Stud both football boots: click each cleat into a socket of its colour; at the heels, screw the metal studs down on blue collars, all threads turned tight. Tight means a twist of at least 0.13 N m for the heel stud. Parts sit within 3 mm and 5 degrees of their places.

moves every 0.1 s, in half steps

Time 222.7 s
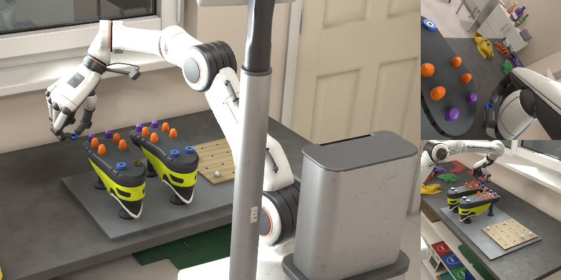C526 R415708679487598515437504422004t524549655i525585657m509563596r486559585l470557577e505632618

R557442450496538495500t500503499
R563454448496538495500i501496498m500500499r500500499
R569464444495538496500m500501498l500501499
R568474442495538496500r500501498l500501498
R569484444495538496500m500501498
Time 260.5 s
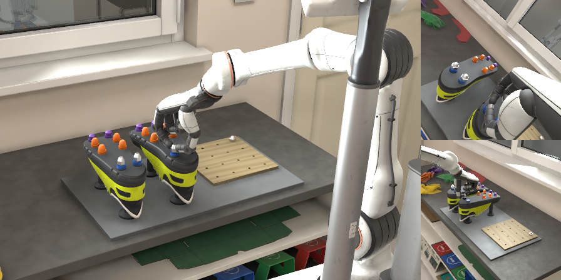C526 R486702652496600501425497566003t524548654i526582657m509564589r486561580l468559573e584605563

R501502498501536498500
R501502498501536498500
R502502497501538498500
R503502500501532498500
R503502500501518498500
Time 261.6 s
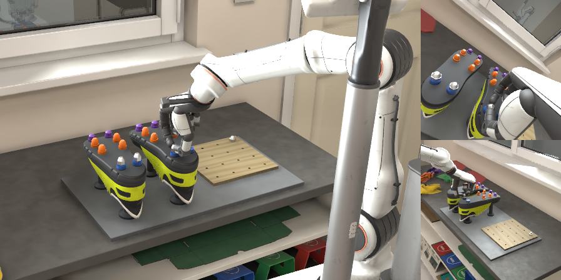C526 R486702652498600503453496588005t524547654i526583656m509564589r486561580l468559573e584605562

R503500500t500498500i499502500
R503496500t500497500i499503500
R503486500t500495500i499506500m500500501r500500501l500500501
R503476502t500495500i499507500m500499508r500498506l500500504
R509476517500498500500t500497500m500497510r500498505l500499505
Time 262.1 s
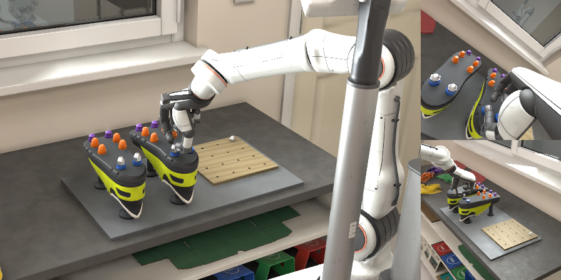C526 R486699653498600503452496588013t524542654i525590657m509562594r486559583l468559575e584605562

R519484538500494500500m500498511r500498509l501497507
R531498565499488502500t501500500m499500508l501499504
R539510584499486502500m499501506r500499507
R543520597500486500500r500500503l501500502
R547524600502484501500r500500503
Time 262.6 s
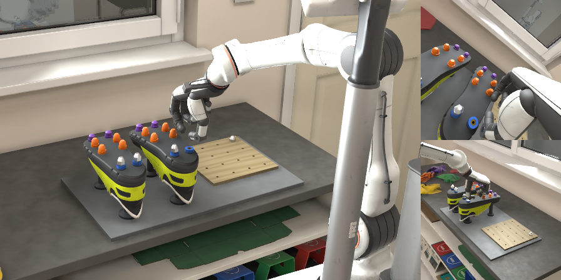C526 R495702673498600502442498582014t525542654i524592657m508561604r486558592l469557581e580606568

R548530601502484501500i500499500l500500502
R548532601502484501500l500500502
R547534600503484500500l500499502
R545534598503484500500
R545534596502484501500l501499501
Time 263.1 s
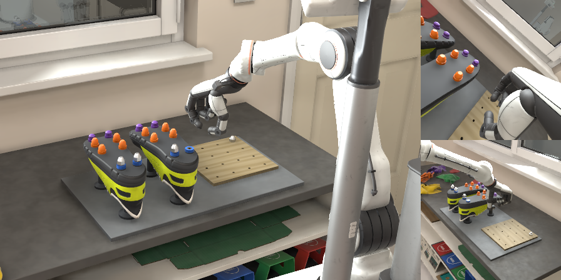C526 R506710697498600501431498572014t525542654i524592657m508561605r486558594l469556584e574611587

R545536596503484502500
R546538597503484502500
R545540596502484501500
R545542596502484501500
R543544594503484500500
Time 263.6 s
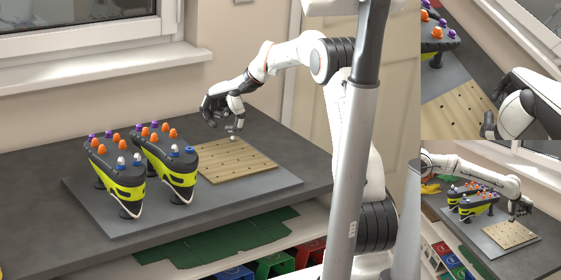C526 R519722726497600501419497559014t525542654i524592657m508561605r486558594l470556584e574624612

R541546590503484500500
R538548585502484501500
R531546567502488501500
R523542548502490501500
R512534524
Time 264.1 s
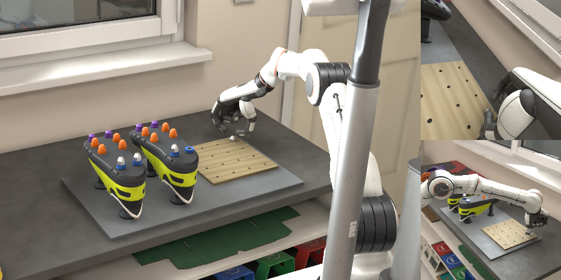C526 R527734744497600500412497548014t525542654i524592657m508561605r486558594l470556584e576646632

R507530508
R500516500
hold
hold
hold
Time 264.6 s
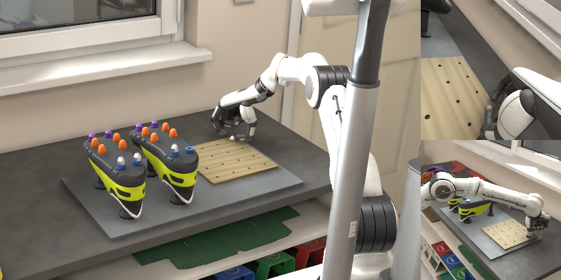C526 R527738745497600501412497548014t525542654i524592657m508561605r486558594l470556584e576648634

R502506497503500500500t500502501i501497500
R502514497t500508501i501491500
Rt500501500i500499499
Rt500502498i500497498m500500498r500500497l500500498
R501498498t499501500i500495500m500500501r500499500l500500501
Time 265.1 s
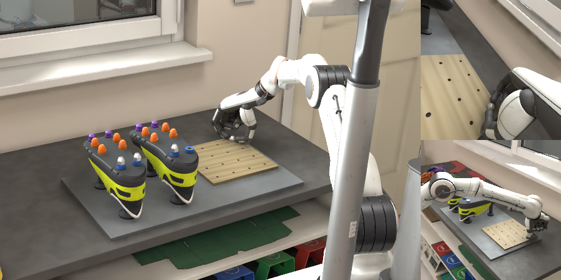C526 R528740745497600502412496548008t525546654i525587656m508562604r486558593l470556583e576648634

Rt500503500i500496500l500500501
Rt500503501i500496501
Rt501500500i500499500
Rt500501499i500497499m500501499r500501499l500500499
Rm500500496r500500496l501500496
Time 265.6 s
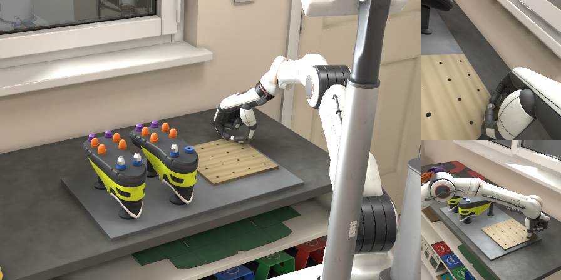C526 R528740745497600502412496548004t525547654i525584657m509561604r486557593l470556584e576648634

Rt500503499i501496498m500500495r500500496
R501496498m500500495r500500496l501501496
R501488498m500500495r500500496l501501496
R500480497m500500496r500500496
R496472492t500503499m500501497r499501497l500501497
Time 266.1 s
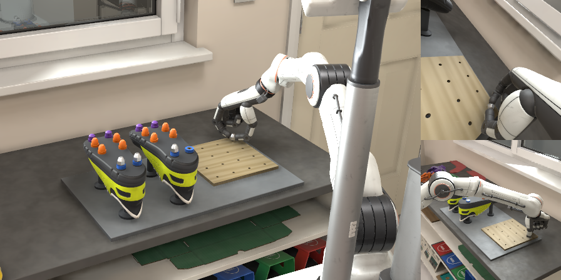C526 R528737745497600502412496548003t524548655i526583656m509561596r487557586l470557578e576647633

R494470482m500501498r499501498
R488464460
R480456438m500500499r500502498
R472450422
R468452411
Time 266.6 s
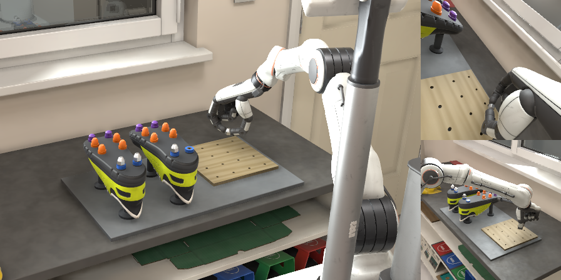C526 R523728733497600502413496548004t524548654i526583656m509562594r486559584l470557576e575634623

R465454405
R467456403
R467456403
R465458402
R465458402
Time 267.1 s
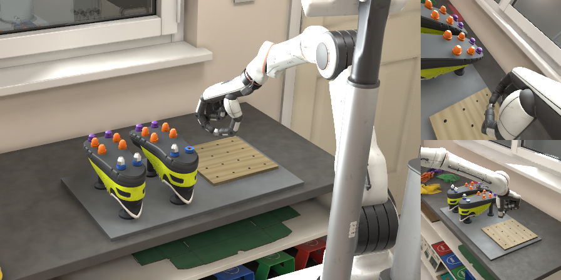C526 R513715705497600503413496548004t524548654i526583656m509562594r486559584l470557576e575617601

R467460403
R465460402
R465462405
R465462405
R465462402
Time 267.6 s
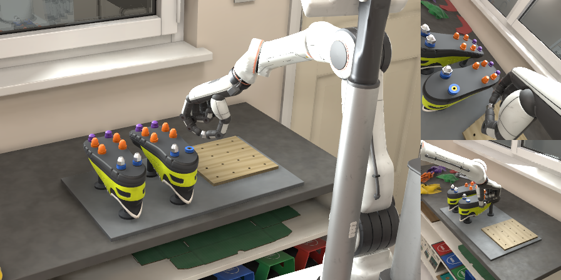C526 R503705679497600503413496548004t524548654i526583656m509562594r486559584l470557576e578608579

R467464406
R471466414
R476474433
R483480451
R491490475
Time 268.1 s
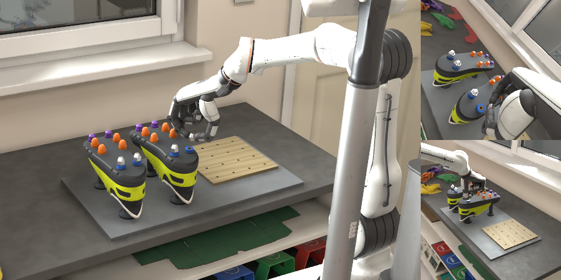C526 R496698660497600503413496548004t524548654i526583656m509562594r486559584l470557576e584605565

R499496492
hold
hold
hold
R502498501499500502500
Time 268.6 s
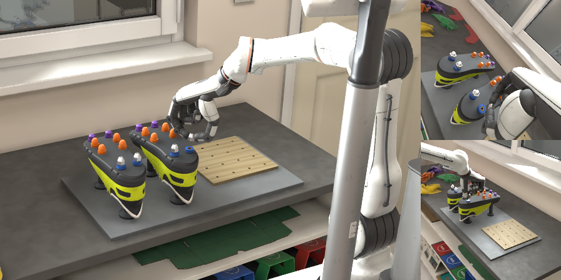C526 R496698660497600502412496548004t524548654i526583656m509562594r486559584l470557576e584605564

R498502496t501505498i500496499m500501499l500501499
R494510488t502506497i501495498m500501497r499501498l500501498
R494516485m500501496r499501497l500501497
R497512490t501506498i501494498r500501497
R501510496499500502500m500501498r500501498l500501498
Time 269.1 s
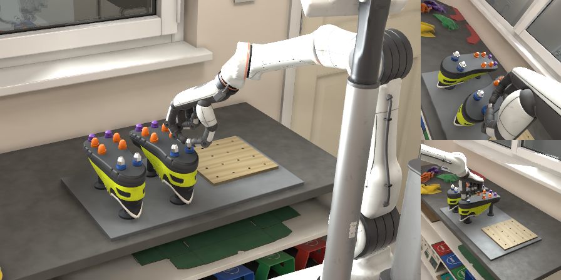C526 R495701658496600501412496548004t525548654i526582657m509564590r486560581l469559573e584605564

R501510498r500501498
R503508500500508500500
R503504500500524500500
R503504500500534500500
R503504500498536499500
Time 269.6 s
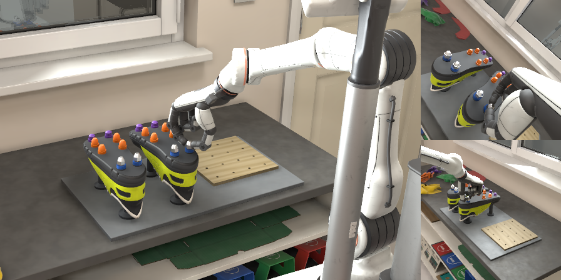C526 R495703658496600501421496561004t525548654i526582657m509564590r486561579l469560572e585605563

R501500498501536498500
R502500497501536498500
R502500497501536498500
R501500498501538498500
R501500498501534498500
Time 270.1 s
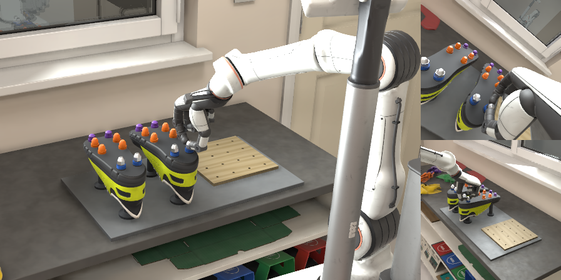C526 R495703658497600502448497586004t524549654i526582657m509564590r486561579l469560572e586605560

R501500498500520500500
hold
R501500498501500498500
hold
hold
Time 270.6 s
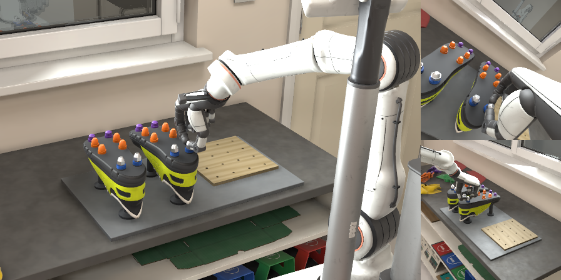C526 R495703658498600503453497588004t524548654i526582657m509564590r486561579l469560572e586605560

Rt501504498i501496498
R500502500t500501500i500499500
Rt500499500i500501500
R503500500t500498500i500502500
R503498500i500502500
R503496500t500497500i499503500
R500488500t500494500i499508500m500499504r500499502l500499502
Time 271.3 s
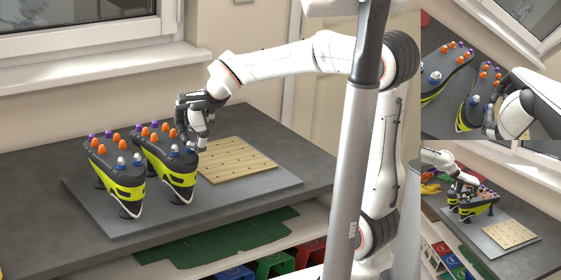C526 R495702658498600503453497588009t524545654i525586657m509564590r486561579l469560573e586605560

R501478498m500498509r500495505l501497507
R501472498t501497500m500497511r500498508l501498505
R504470498m500499510r500499505l501498507
R505462496i500500499m500500506r500500503l501499506
R505452494m500501504r500500503l501498504
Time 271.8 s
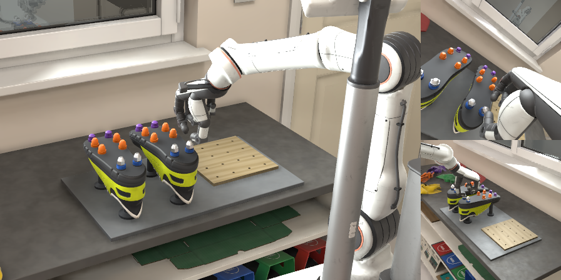C526 R496694657498600503453496588015t525541654i525592657m509562604r486557588l469556582e588605558

R505454491r500500503l501500502
R505462491m500500501r500500503l501500502
R504480495r500500503
Rr500500503
Rr500500503
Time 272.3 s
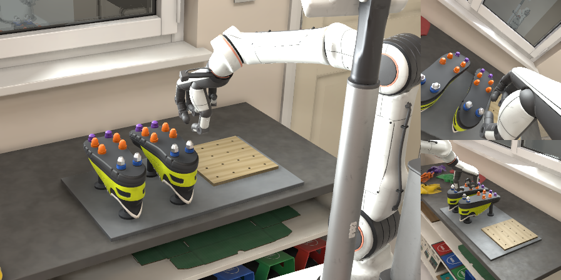C526 R496688656498600503453497588015t525541654i525592656m509562605r486557593l470556585e591605556

hold
R503498500
hold
Rt505503502i499505503m500500502
Rt534518503i498525511m499503524r500499507l500499501
Rt559544492i501566509m497538563r497513549l499500520
Rt560567472i506592486m496611562r490573576l489530556
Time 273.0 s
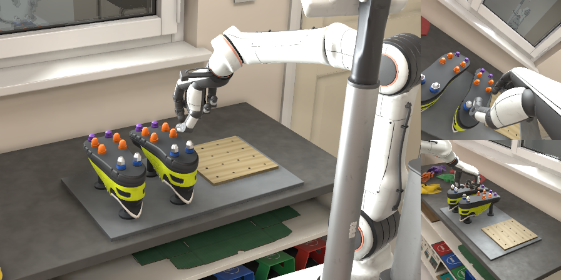C526 R496688656498600503453497588020t574570654i523642669m506580656r485560628l470554599e591605556

Rt531577456i510573476m499649510r489636542l476590552
Rt494565456i512535479r492623498l471609516
Rt483537474i509513489r499566474l482580483
Rt489513490i503501500m500506493r501515489l496530482
Rt498490509i492470524m499471520r501490507l500505496
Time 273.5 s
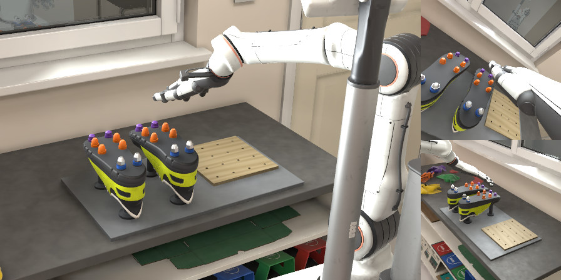C526 R496688656498600503453497588039t583645606i536697645m506713649r475696648l442668628e591605556

Rt493469518i487423539m499404528r503435523l503477514
Rt477449518i489389529m501361483r508378493l515417514
Rt459439502i497403507m503390440r509383441l524393471
Rt461452490i501446495m501449433r506435431l519423444
Rt473468491m501488466r502485459l513473451
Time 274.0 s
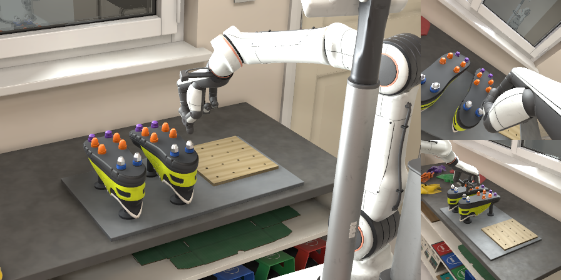C526 R496688656498600503453497588000t543573621i525567677m508563611r485557605l466556598e591605556

Rt489489495i500497499r501498489
Rt491496495i500502500m501499497r501500492l502500492
R503502502503504502500t498499496r500501493
R506504505508508503500t498498498
R509510507512514504500t498500497l500500499
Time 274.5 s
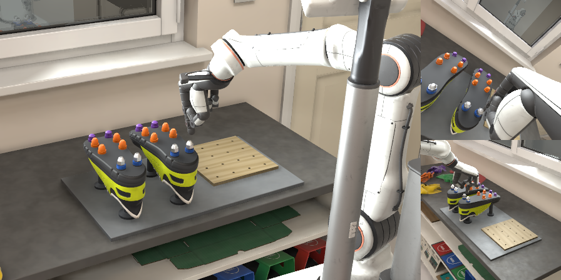C526 R497688657497600507457493590000t532560617i525565676m509562605r486557594l469555585e591605556

R513516510518522506500t498502497i499502501
R513522510521526506500
R511524509522524507500t499502498
R508524506521522506500t499501499
R505520504516518505500
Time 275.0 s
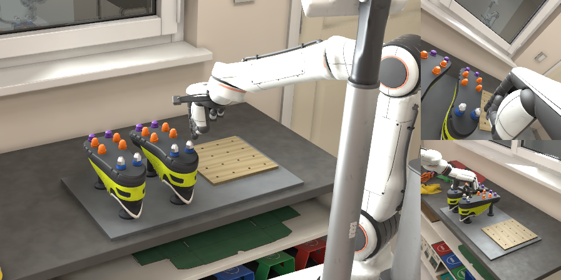C526 R499694660494597525478474594000t530563614i524568677m509562605r486557594l468555585e593605555

R502520501510512503500
R503526500
R503522500503502500500
R503510500
hold
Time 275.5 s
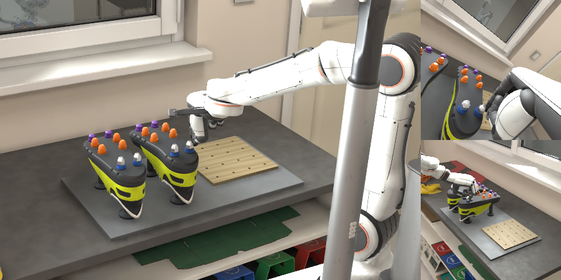C526 R499699661494595529482470594000t530563614i524568677m509562605r486557594l468555585e591605556

hold
R500500500
R501500498
R503500487
R506498477
R506498469
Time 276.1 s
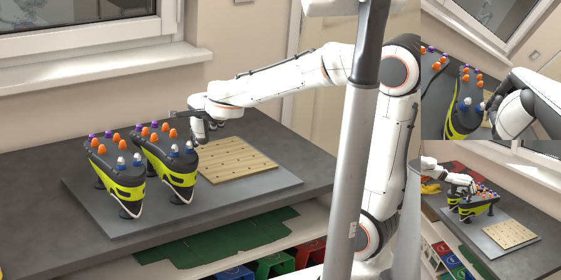C526 R499699658494595530482470594000t530563614i524571678m509562605r486557594l468555585e593605556

R505498468
R497498472i501496499
R488500480i501496499
R478500496i501497499
R468500508i500498499
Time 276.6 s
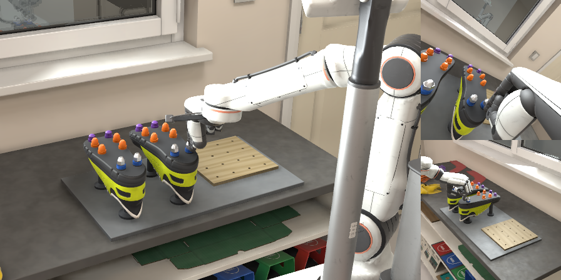C526 R497699653494595530482470594000t530563614i525564676m509562605r486557594l468555585e594606555

R465500516
R471500518i500501500
R480500525
R491500531i499504502
R505500526
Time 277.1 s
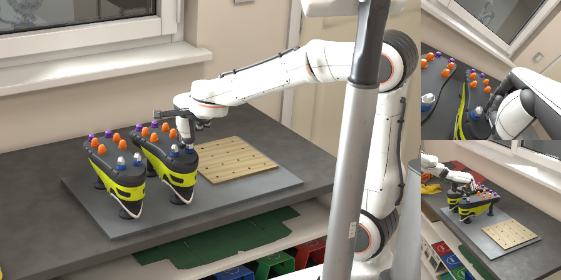C526 R491699659495596529482471594000t530563614i525565676m509562605r486557594l468555585e586605560

R515496517i499502501
R526496505i500503501
R535498497
R537498485i500501500
R534500476
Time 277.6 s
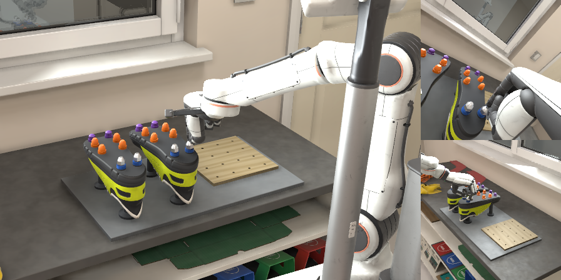C526 R498699659494595529482470594000t530563614i524573678m509562605r486557594l468555585e590605557

R523500470
R510500467
R495500471i500498500
R486500479
R479500494
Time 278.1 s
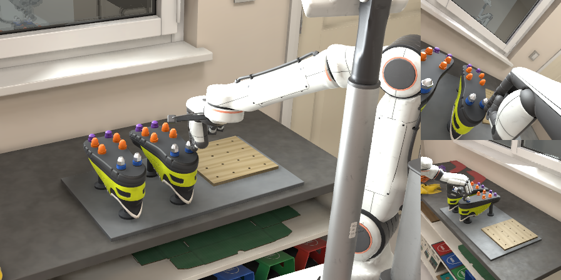C526 R498699652494595530482470593000t530563614i525567676m509562605r486557594l468555585e595606555

R469500507
R468500515
R470500519
R479498527i499507503
R491498531i499507503
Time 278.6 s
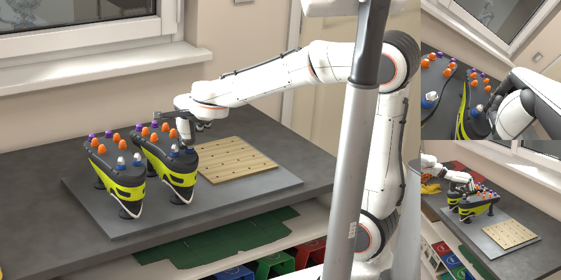C526 R491699657495596529482470594000t530563614i525567676m509562605r486557594l468555585e587605559

R505498526
R515498519
R528498507
R535498494i500499500
R535498484
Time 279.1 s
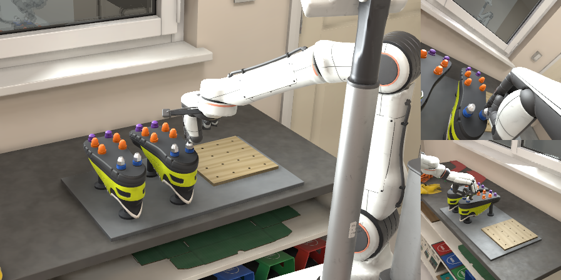C526 R495699660494595529482470594000t530563614i524572678m509562605r486557594l468555585e589605558

R530500478i500496499
R522500472i500495499
R512498469i501493498
R497498472i501493498
R486498479i501494498
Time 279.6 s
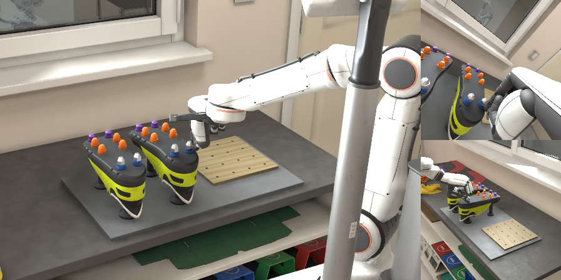C526 R499699653494595530482470594000t530563614i524568677m509562605r486557594l468555585e595606554

R477500494i501496499
R469502507i500498499
R468502515i500501500
R471500518i499502501
R478498526i499507502
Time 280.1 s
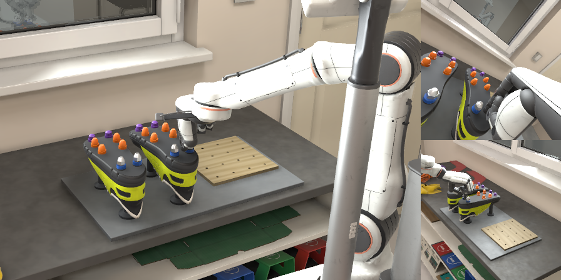C526 R492699655494595529482470594000t530562614i525563675m509562605r486557594l468555585e589605558

R491498531i499504501
R505498526i499504502
R515498519i500500501
R527498508i500501501
R535498497
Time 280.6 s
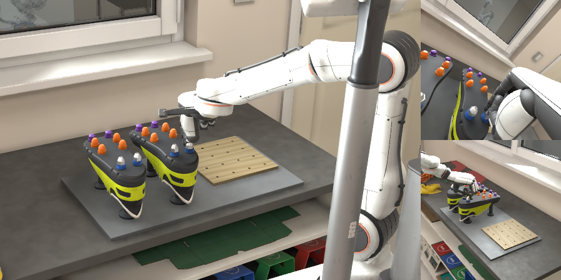C526 R494699661494596529482470594000t530563614i524568677m509562605r486557594l468555585e587605559

R535498497i500498500
R528500504i500497499
R518498504i500496499
Ri501496499
Ri500499500
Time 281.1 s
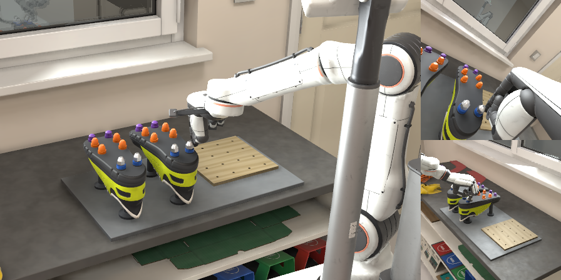C526 R499699661494595529482470594000t530563614i525566676m509562605r486557594l468555585e591605557

R500500500i500501500
R501500498i500502501
R503498487
R504498472i499503501
R505498468500498500500
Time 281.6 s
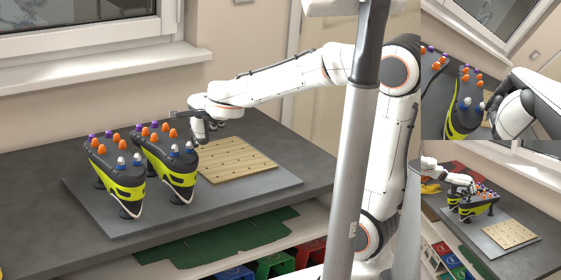C526 R500699657494595530482470594000t530563614i524572678m509562605r486557594l468555585e593605556

R503498470
R497500472i501496499
R488500480i501496499
R477500494i500497499
R468500505i500498499
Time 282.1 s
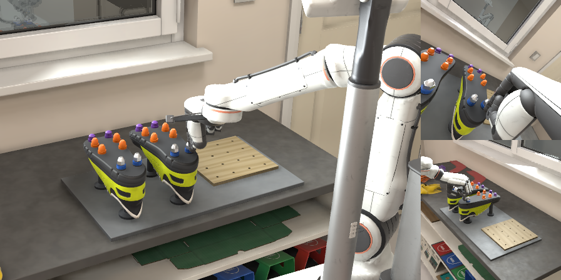C526 R497699653494595530481470593000t530563614i525565676m509562605r486557594l468555585e594606555

R466500514
R471500521
R479498527i499502501
R491498531i499506502
R505498526i499504501
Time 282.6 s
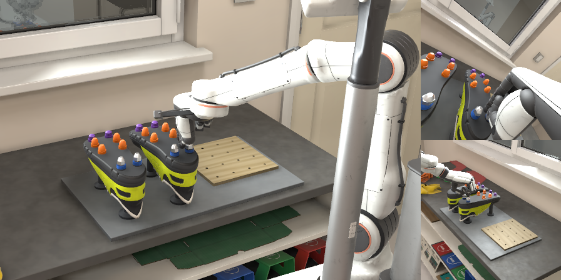C526 R491699659495596529481471594000t530563614i525566676m509562605r486557594l468555585e587605560

R515498519i499504501
R528498507i500501501
R534498496i500501501
R534498486i500501500
R533500477i500496499
